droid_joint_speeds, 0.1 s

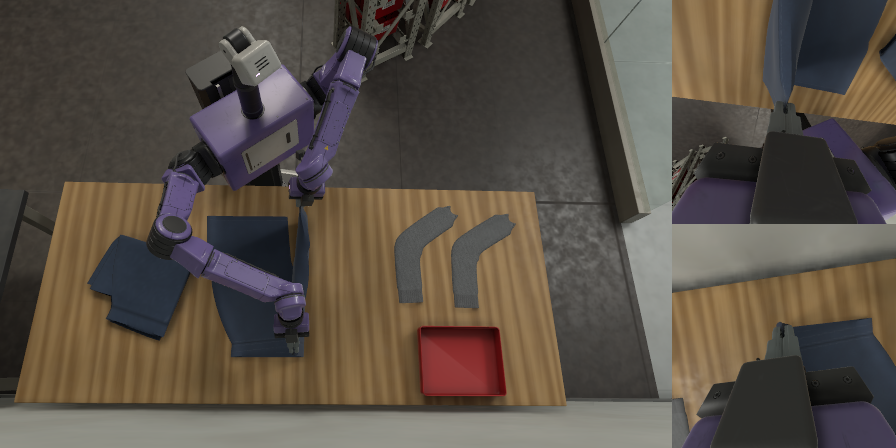R joints 130 32 40 87 -68 -72 102, 656 -292 957, 45 -30 -84, -56 -83 0, 4. L joints 162 9 52 107 13 -78 43, 336 -35 1064, -11 -17 -98, -52 -83 20, 4. Torso joints 670. Base. Camera 763 -280 2274, -24 22 -94, 60 80 4

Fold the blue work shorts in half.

[0.01, 0.01, 0.00, 0.01, -0.01, 0.00, 0.00, 0.97, 0.00, -0.01, 0.01, 0.00, 0.00, 0.00, 0.01, 1.00, 0.000, 0.000, 0.000, 0.00]
